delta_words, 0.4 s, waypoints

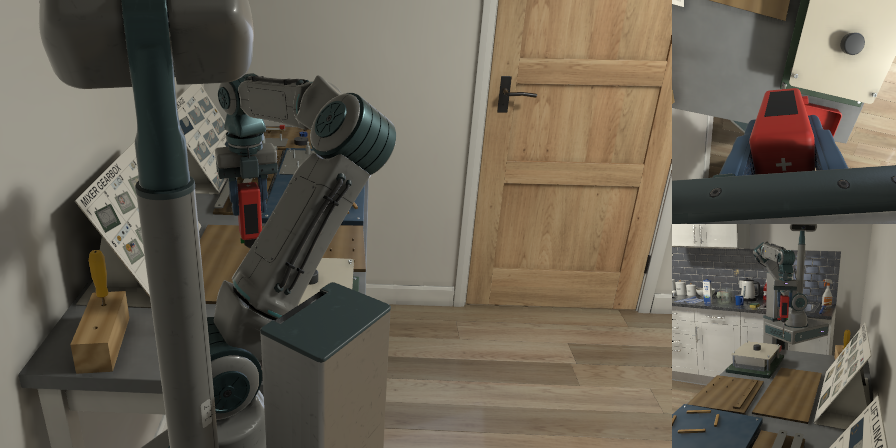R -166 542 1195, 1 100 0, 96 -1 27, 42. Base. Camera 842, 0 44 90, 100 -1 0

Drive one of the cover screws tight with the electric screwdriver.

R right 22 down 8 away 6 ccw 1 close 10 B500500500
